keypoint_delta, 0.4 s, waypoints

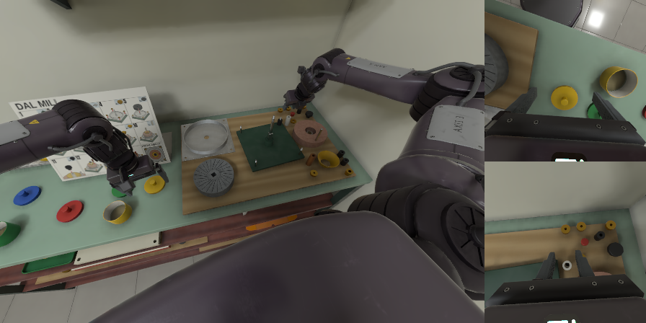R 225 475 653, -11 87 49, 97 0 23, 39. L -323 500 253, 0 100 0, -90 0 -43, 110. Base. Head -25 54. Camera 1440, 0 82 58, 100 0 0

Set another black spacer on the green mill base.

R566523576538501520541500483 L500500501 B500500500
